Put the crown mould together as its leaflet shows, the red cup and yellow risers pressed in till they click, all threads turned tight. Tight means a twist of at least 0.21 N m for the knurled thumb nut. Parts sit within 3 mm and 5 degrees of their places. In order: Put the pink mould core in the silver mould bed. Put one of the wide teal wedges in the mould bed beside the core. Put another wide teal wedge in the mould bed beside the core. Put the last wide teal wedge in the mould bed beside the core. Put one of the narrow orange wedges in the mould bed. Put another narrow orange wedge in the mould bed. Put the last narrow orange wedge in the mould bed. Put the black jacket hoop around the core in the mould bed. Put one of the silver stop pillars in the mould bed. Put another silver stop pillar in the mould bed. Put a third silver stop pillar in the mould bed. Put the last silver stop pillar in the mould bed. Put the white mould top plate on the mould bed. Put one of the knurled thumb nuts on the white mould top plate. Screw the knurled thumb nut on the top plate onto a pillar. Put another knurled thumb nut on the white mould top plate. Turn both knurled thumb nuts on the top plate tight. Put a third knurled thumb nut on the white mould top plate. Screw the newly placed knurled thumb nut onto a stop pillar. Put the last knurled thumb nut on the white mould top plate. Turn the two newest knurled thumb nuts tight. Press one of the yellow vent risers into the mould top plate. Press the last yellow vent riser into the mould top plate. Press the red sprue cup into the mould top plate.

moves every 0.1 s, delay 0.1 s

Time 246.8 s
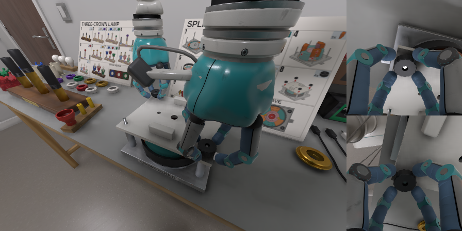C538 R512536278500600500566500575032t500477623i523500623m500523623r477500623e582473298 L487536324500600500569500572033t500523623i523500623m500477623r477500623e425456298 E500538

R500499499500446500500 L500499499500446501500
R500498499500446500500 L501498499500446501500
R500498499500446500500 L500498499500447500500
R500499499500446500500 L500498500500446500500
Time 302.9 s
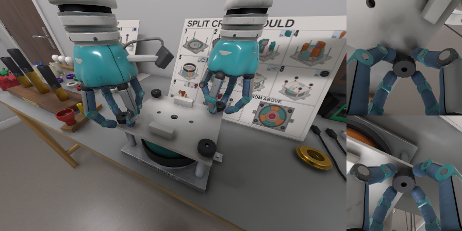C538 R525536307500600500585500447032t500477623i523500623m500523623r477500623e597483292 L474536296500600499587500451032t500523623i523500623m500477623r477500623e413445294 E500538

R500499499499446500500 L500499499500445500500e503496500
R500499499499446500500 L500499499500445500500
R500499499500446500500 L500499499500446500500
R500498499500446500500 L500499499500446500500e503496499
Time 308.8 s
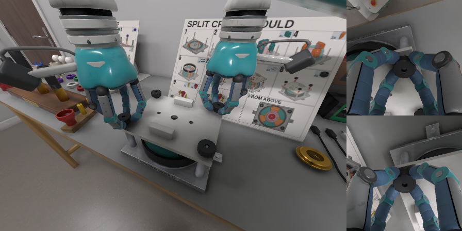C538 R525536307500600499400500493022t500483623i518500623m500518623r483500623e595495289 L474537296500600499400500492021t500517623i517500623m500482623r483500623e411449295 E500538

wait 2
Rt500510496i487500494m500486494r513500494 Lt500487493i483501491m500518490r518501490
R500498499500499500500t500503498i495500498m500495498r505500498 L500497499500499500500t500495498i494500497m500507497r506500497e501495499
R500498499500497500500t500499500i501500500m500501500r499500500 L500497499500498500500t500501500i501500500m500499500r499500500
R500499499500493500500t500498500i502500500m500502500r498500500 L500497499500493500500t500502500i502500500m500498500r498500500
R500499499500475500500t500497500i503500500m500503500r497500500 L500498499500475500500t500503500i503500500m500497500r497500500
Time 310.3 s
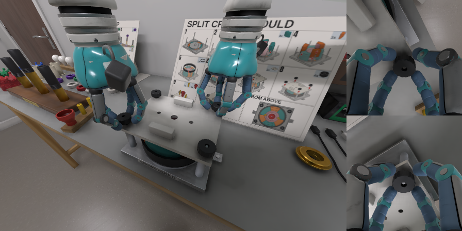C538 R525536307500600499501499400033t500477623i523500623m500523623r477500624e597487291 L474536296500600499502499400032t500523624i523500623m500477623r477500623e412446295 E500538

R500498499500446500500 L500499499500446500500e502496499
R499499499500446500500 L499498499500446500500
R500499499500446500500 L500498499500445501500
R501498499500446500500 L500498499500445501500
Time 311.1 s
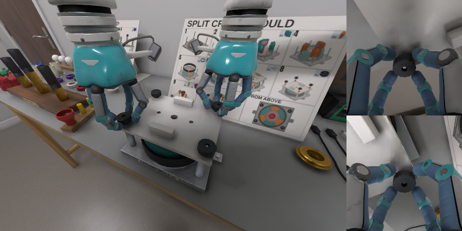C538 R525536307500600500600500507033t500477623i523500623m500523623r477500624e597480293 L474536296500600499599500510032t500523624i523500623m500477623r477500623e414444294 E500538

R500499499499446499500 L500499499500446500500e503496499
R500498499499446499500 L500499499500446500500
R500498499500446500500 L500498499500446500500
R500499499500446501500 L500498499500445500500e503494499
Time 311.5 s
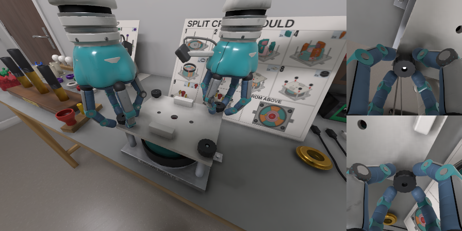C538 R525536307501600499563500578033t500477623i523500623m500523623r477500624e597477293 L474536296500600499560500580032t500523624i523500623m500477623r477500623e414442294 E500538

R500499499500446500500 L500499499500445500500
R500498500500446500500 L501499499499445500500
R500498500499446500500 L500499499499446500500
R500499499499446500500 L499498499500446500500e505494499
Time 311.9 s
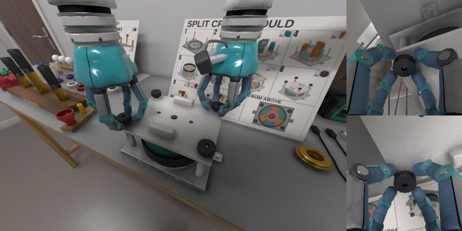C538 R525536307500600500486500599033t500477623i523500623m500523623r477500624e597475294 L474536296500600499481501598032t500523624i523500623m500477623r477500623e415441294 E500538

R500499499500446500500 L500498499500445501500
R500499499500446500500 L501498499500445501500
R500499499500450500500 L500499499500450500500
R500498499500468500500 L499499499500469500500e503496499
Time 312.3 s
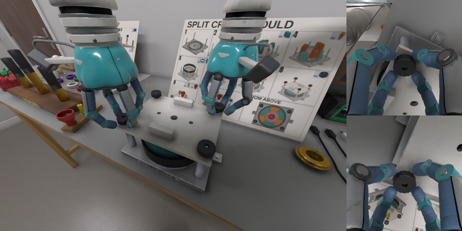C538 R525536307500600499418500558033t500477623i523500623m500523623r477500624e596474294 L474536296500600499415500553032t500523624i523500623m500477623r477500623e417439293 E500538

L500499499500489500500
hold
R500499499500500500500
hold
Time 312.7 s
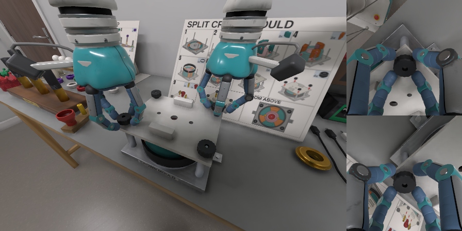C538 R525536307500600499409500542033t500477623i523500623m500523623r477500624e597473294 L474536296500600499407500537032t500523624i523500623m500477623r477500623e418438293 E500538

L500499499500500500500
hold
Rt500504500i495500500m500496500r506500499 Lt500494500i495500500m500505500r505500500
R500499500500501500500 L500498500500501500500
R500499500500502500500t500504500i495500500m500496500r506500500 L500498500500502500500t500494500i495500500m500505500r505500500
R500498499500503500500t500504500i495500500m500496500r505500500 L500498499500503500500t500499499i495500500m500506500r505500500
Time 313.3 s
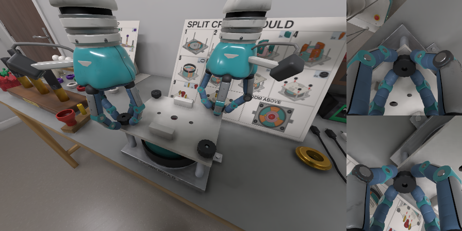C538 R525536307500600499410500543026t500481623i520500623m500520623r481500623e597473294 L474536296500600499408500538025t500519624i519500623m500481624r481500623e418438293 E500538

R500498499500515500500t500504500i499500500m500495500r499500500 L500499499500515500500t500497498i498500499m500503499r502500499
R500499499501535500500t500501500i498500499m500499500r503500499 L500499499500536500500t500490496i489500495m500512495r511500495
R500499499501549500500t500506497i489500494m500490495r512500494 L500499499500550499500t500484492i481500489m500520488r519500489
R500499499500554500500t500511494i481500490m500483491r520500490 L500499499501554499500t500481490i476500486m500525485r524500486e497503500
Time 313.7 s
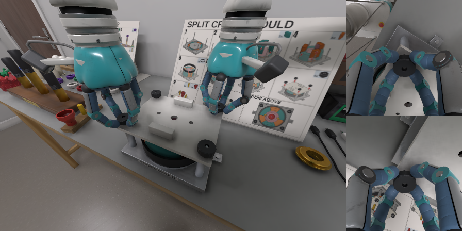C538 R525536307500600500438500579024t500482623i519500623m500519623r482500623e597474294 L474536296500600499435501576022t500518624i518500623m500482623r482500623e416440294 E500538

R500499499500554500500m500483491 L500498499501554500500
R500498499501554500500 L500498499501554500500i478500487
R500498499501555500500 L500498499500555500500
R500498499500554500500 L500498499500555500500
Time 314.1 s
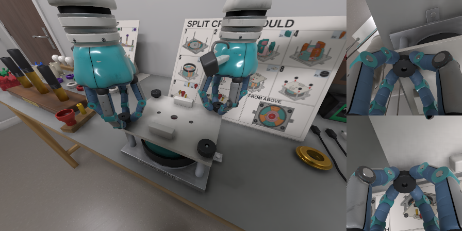C538 R525536307500600500516500599022t500483623i518500623m500518623r483500623e597476293 L474536296500600499511501599021t500517623i517500622m500483623r482500623e415441294 E500538

R500498499500554500500 L500498499500555500500e498504501
R500498499501554500500 L500498499500555499500
R500498499501554500500 L500498499501554500500
R501498499500554500500 L500498499501554500500e499501500
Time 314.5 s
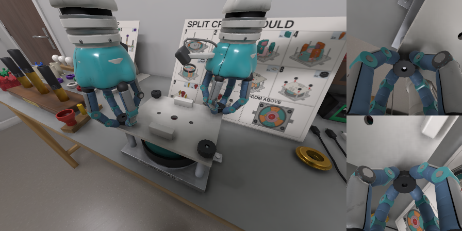C538 R525536307500600500583500556022t500483623i518500623m500518623r483500623e597479293 L474537296500600499581500559021t500517623i517500622m500483623r482500623e414444294 E500538

R501498499500555500500 L500498499500555500500
R501498499501555500500t500511494i482500491m500483491 L500498499500555500500
R501498499501554500500t500513493i479500489m500481490r521500489 L500498499500554499500
R501498499501554500500t500515492i477500488m500479488r523500487 L500498499500555499500e498501500
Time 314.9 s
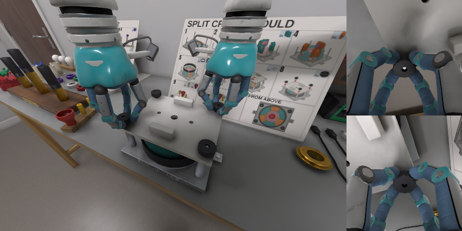C538 R525536307500600500597500478022t500483622i518500623m500518622r483500623e597482292 L474536296500600499598500481021t500517623i517500622m500483623r482500623e413445294 E500538

R501498499500554499500i476500486m500478487r524500486 L500498499501555500500
R501497499500554500500i477500487 L500497499501555500500
R501497499501554500500t500515491 L500497499500554500500
R501498499501554500500 L500498499500554500500
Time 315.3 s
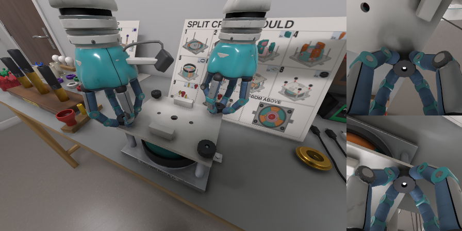C538 R525537307500600500551500414021t500483622i517500623m500518622r483500623e597485292 L474537296500600499552499415021t500517623i517500622m500483623r482500622e412446294 E500538

R501497499500554500500 L500498499500555500500e499500500
R501497499500555500500 L500497499500555500500
R500497499500555499500 L500497499501555500500
R500497499500554499500 L500497499501555499500
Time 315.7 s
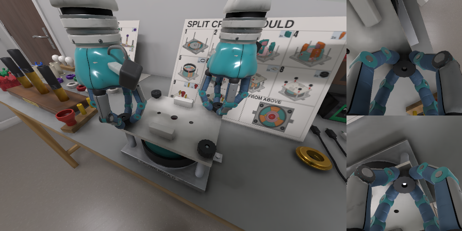C538 R525536307500600499471499404021t500483622i517500623m500518622r483500623e596488291 L474537296500600499473499404021t500517623i517500622m500483623r483500622e412447295 E500538

R500497498501554500500 L500497499500555499500e498499499
R500497498501554500500t500510495i483500492m500484492r517500491 L500497499500555500500
R500497499500554500500 L500497499501554500500
R500497499500554500500t500512494i481500490m500482490r520500489 L500497499501554500500
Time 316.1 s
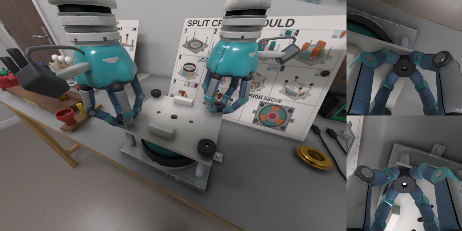C538 R525536307500600499410500455022t500483622i518500623m500518622r483500623e595492290 L474536296500600499411500455021t500517623i517500622m500483623r483500622e411448294 E500538

R500497499501542500500t500510495i483500491m500484492r517500491 L500497499500543500500
R500497499501520500500 L500497499500521500500
hold
R500497499500501500500
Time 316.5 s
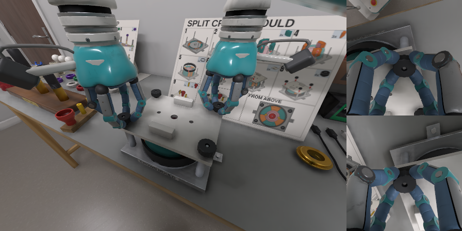C538 R525536307500600500400500492022t500483622i518500623m500518623r483500623e595495290 L474536296500600499400500493021t500517623i517500622m500483623r483500622e411449295 E500538

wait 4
R500496498
hold
Rt500511494i482499490m500483491r519499490
Rt500513494i480499489m500481490r521499489
Rt500515492i477499487m500479488r523499487
Rt500512494i482500490m500483490r519500490 Lt500486493i483501491m500519489r518501491
R500496499500499500500t500504498i494500497m500494497r507500497 Lt500495498i494500497m500507497r506500497
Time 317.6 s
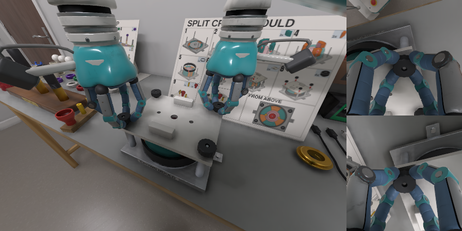C538 R525536307500600500400500493022t500483622i518500623m500518622r483500623e595494289 L474536296500600499400500492021t500517623i517500622m500483623r482500623e411448295 E500538

Rt500499500i501500500m500501500r499500500 L500498499500499500500t500501500i501500500m500499500r499500500
R500497499500498500500t500498500i502500500m500502500r498500500 L500498499500497500500t500502500i502500500m500498500r498500500
R500497498500493500500t500497500i503500500m500503500r497500500 L500499499500493500500t500503500i503500500m500497500r497500500
R500498499500475500500 L500499499500475500500t500503500i503500500m500497500r497500500e502497500
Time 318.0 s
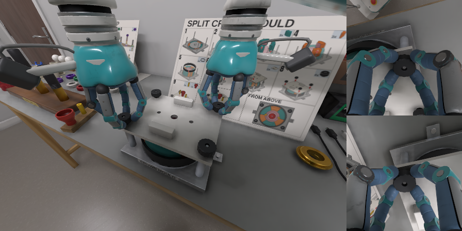C538 R525535307500600499401500487027t500480623i520500623m500520623r480500623e595494290 L474536296500600499401500487026t500520624i520500623m500480623r480500623e411449295 E500538

R500499499500456500500 L500499498500456500500
R500499499500448500500i502500500r498500500 L500499498500448500500t500502500m500498500
R500499499500446500500t500499500m500501500r498500500 L499499499499446500500m500498500r499500500e502499500
R500499499500446500500t500498500 L499499499499445500500i501500500r499500500
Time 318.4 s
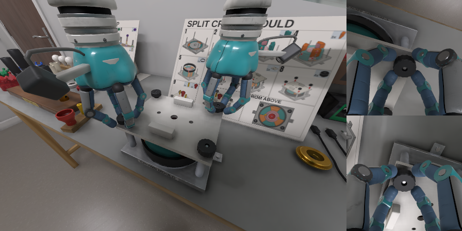C538 R525536307500600500435500424030t500479623i522500623m500522623r478500623e596490291 L474536296500600499435500424032t500523624i522500623m500478623r478500623e411448295 E500538

R500499499500446500500m500501500 L500499499500445500500
R501499498499446499500 L500499499500446500500e503498500
R500498499500446500500 L500498499500446500500
R500499499500446500500 L500498499500445500500
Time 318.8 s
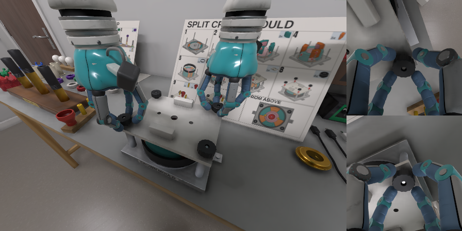C538 R525536307500600500511500401032t500477623i523500623m500523623r477500623e597486292 L474537296500600500512500401033t500523624i523500623m500477624r477500623e412447295 E500538

R500499499500446500500 L500499499499445500500e503496499
R500498500500446500500 L500499499499445500500
R501498499500445500500 L500498499500445501500
R500498499500445500500 L500498499500446501500
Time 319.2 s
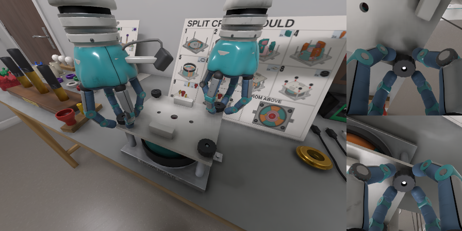C538 R525536307500600500580500440032t500477623i523500623m500523623r477500623e597482292 L474536296500600499581500442033t500523624i523500623m500477624r477500623e413445294 E500538

R500499499499446500500 L500499499500446500500
R500499499499447500500 L500499499500445500500e502497500
R500499499500446500500 L500498499500445500500
R500498499500446500500 L501498499500446500500
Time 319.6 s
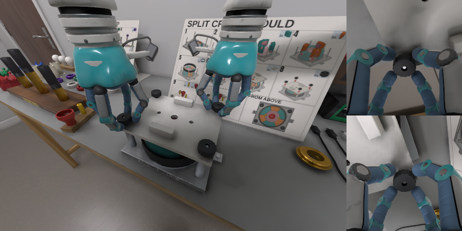C538 R525536307500600500598500518032t500477623i523500623m500523623r477500623e597480293 L474536296500600499598500521033t500523624i523500623m500477624r477500623e413444294 E500538

R500499499500445500500 L500499499500446500500e503495499
R500499500500446500500 L500499499500445500500
R500498499500446500500 L500498499500445500500
R500498499500446500500 L500499499500446500500
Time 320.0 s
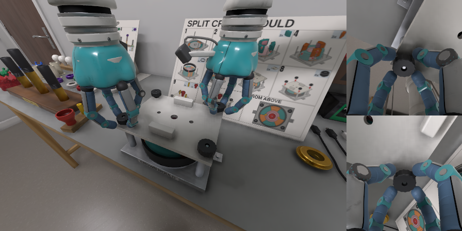C538 R525536307500600500554500584032t500477623i523500623m500523623r477500623e597477293 L474536296500600499551500586033t500523624i523500623m500477624r477500623e414442294 E500538

R500499499499445500500 L500499500500446500500e504496500
R500498499499446500500 L500499499499446501500
R500498499500446500500 L500498499499445500500
R500499499500446500500 L500498499500445500500e504495499
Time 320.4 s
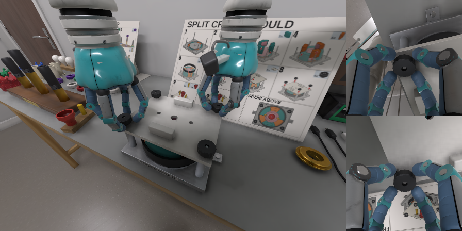C538 R525536307500600500474500597032t500477623i523500623m500523623r477500623e597475294 L474537296500600499471501596033t500523624i523500623m500477624r477500623e415442294 E500538

R500499499500446500500 L500498499500446500500
R501499499500446500500 L500499499500446500500
R500499499500450500500 L500499499500449501500e505495499
R499498500500469500500 L500499499500469500500
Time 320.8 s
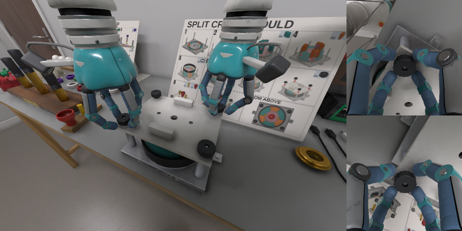C538 R525536307500600500413500549032t500477623i523500623m500523623r477500623e597473294 L474536296500600500411500545033t500523624i523500623m500477624r477500623e417439293 E500538

R500498499500489500500 L500499499500489500500
hold
hold
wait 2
R500500500
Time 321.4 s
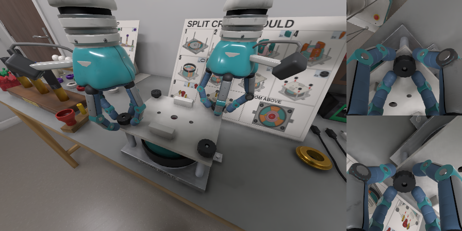C538 R525536307500600500409500541032t500477623i523500623m500523623r477500623e597473294 L474536296500600500407500537033t500523624i523500623m500477624r477500623e417439293 E500538

L500500499
R500500499
hold
hold
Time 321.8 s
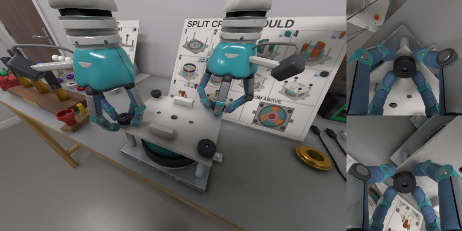C538 R525536307500600500409500541032t500477623i523500623m500523623r477500623e597473294 L474537296500600500407500537033t500523624i523500623m500477624r477500623e417439293 E500538

hold
R500498499500501500500t500504501i495500500m500496501r506500500 L500498500500501500500t500494499i495500500m500506499r505500500
hold
R500498499500502500500t500504500i495500500m500495500 L500499499500502500500t500494500m500506500
R500499499500507500500t500506500i495500500m500494500r501500500 L500499499500507500500t500501500i495500500m500505500r505500500
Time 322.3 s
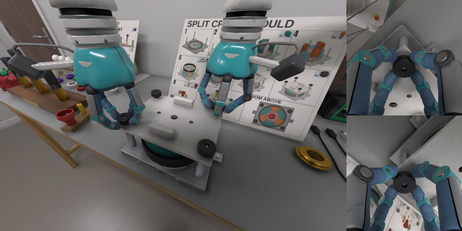C538 R525536307500600500409500542026t500481623i519500623m500520624r480500624e597473294 L474537296500600499408500538025t500519623i520500623m500480623r481500623e417439293 E500538

R500499499500525500500t500506500i499500500m500498499r501500499 L500499499500526500500t500497499i496500499m500504499r504500499
R500499499500544500500t500501500i497500499m500497499r504500499 L500499499500544500500t500490495i487500494m500513494r513500494
R500499500501552500500t500507496i488500494m500487494r514500494 L500499499500552500500t500484492i479500488m500520488r521500488e498504501
R500499500501554500500t500513492i479500489m500478488r523500488 L500499499500555500500t500482491i477500486m500523486r524500486
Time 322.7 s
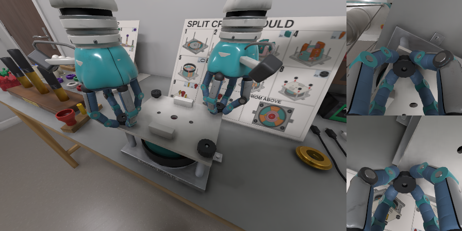C538 R525536307500600500446500584024t500482624i518500624m500519624r481500624e597474294 L474537296500600499443501582022t500518623i518500623m500482623r482500623e416441294 E500538

R500499499500554500500t500517490i475500485m500474485r526500485 L500499499501555499500t500483491
R500498499500554500500 L500498499501554499500i478500487
R500498499500554500500 L500498499500554500500t500484491r522500487e499501500
R501498499501555500500 L500498499500555500500
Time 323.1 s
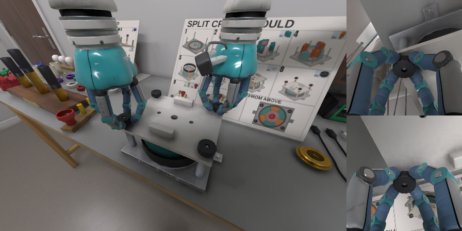C538 R525536307500600499524501597021t500483623i517500623m500518623r483500623e597477293 L474537296500600499522501598021t500517623i517500622m500483623r483500623e415442294 E500538

R501498499501554500500 L500498499501555500500
R501498499500554500500 L500498499501555500500
R501498499500554500500 L500498499500555500500e499503501
R501498499500554499500 L500498499500554500500
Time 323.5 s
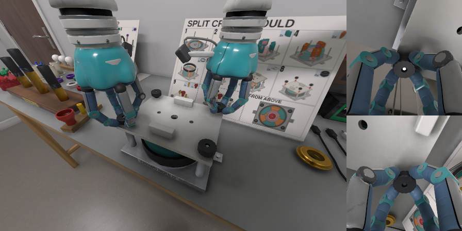C538 R525536307500600499588500548021t500483623i517500623m500518623r483500623e597479293 L474537296500600499587501550021t500517623i517500622m500483623r483500623e414444294 E500538

R501498499501555499500 L500498499500554500500
R501498499501555500500 L500498499500555500500
R501498499501554500500 L500498499500555499500e498500499
R501498499500554500500 L500498499500555499500
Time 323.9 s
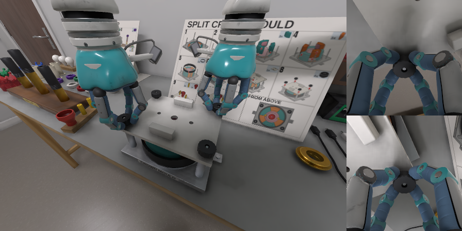C538 R525536307500600500595500469021t500483623i517500623m500518623r483500623e597482293 L474537296500600499595500470021t500517623i517500622m500483623r483500623e413445294 E500538

R501498498500554500500 L500498499501555500500
R501498498501554500500 L500498499501554500500
R501498498501554500500 L500498499500555500500
R500498498500554500500 L500498499500555500500e499499500
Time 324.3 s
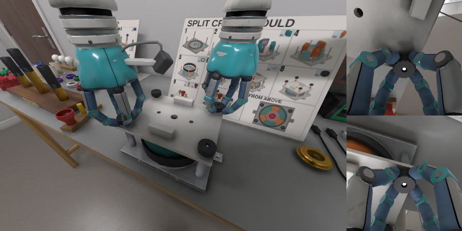C538 R525536307500600500542500409021t500483623i517500623m500518623r483500623e597485292 L474537296500600499542499409021t500517623i517500622m500483623r483500623e412447295 E500538

R500498498500554500500 L500498499500554500500
R500497498500554500500 L500498499501555500500
R500497498500554500500 L500498499501555499500
R500498498500555500500 L500498499500555499500e499501500
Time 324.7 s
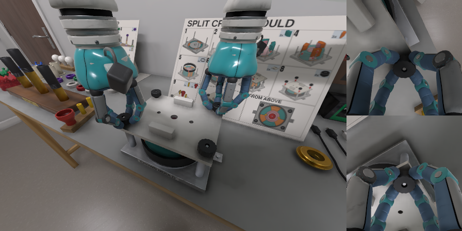C538 R525536307500600500462500408021t500483623i517500623m500518623r483500623e596489291 L474537296500600500461500408021t500517623i517500622m500483623r483500623e412447295 E500538

R500497499500554500500 L500498499500554500500
R500497499500554500500 L500498499501554500500
R500497499501554499500 L500498499500555500500i478501488r522501487
R500497499501551499500 L500498499500552500500
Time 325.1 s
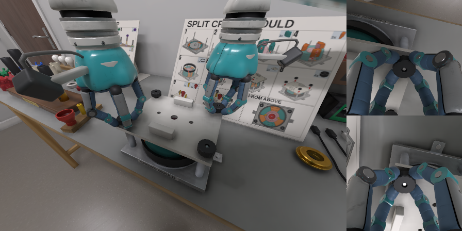C538 R525537307500600500406500465021t500483623i517500623m500518623r483500623e595493290 L474537296500600499406500466021t500517623i517500622m500483623r483500623e411449295 E500538

R500497499500531500500 L500498499500532500500e501498500
R500497499500511500500
hold
hold
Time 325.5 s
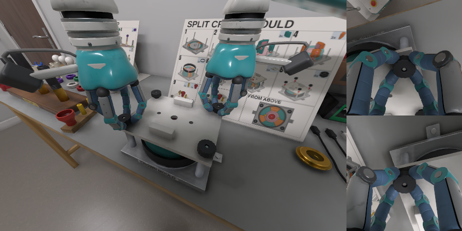C538 R525537307501600499400501492021t500483623i517500623m500518623r483500623e595495290 L474537296500600499400500493021t500517623i517500623m500483623r483500623e411448295 E500538

Li478501488r522501487
Li478501488r522501487
Li478501488r522501487
R500496499 Li478501488r522501487
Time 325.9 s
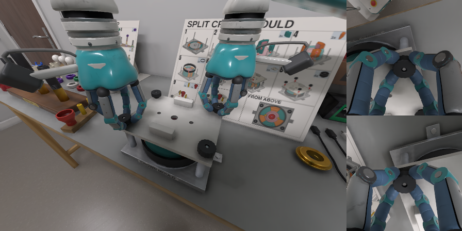C538 R525537307501600499400501492021t500483623i517500623m500518623r483500623e595495290 L474537296500600499400500493021t500517623i517500623m500483623r483500623e411448295 E500538

Li478501488r522501487
Li478501488r522501487
Li478501488r522501487
Li478501488r522501487
